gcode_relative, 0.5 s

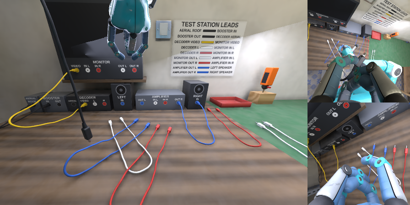R 478 71 1084, 60 26 -76, -69 -30 -65, 0, tips 0 17 97, 15 0 123, 0 -16 71, -15 0 123. L 380 116 1468, 55 -33 -76, 65 -40 64, 0, tips 0 -17 97, 10 0 122, 0 16 70, -10 0 122. Base. Head 0 20. Camera 170 0 1060, 94 0 -35, 0 -100 0

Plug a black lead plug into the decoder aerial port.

G4 P0
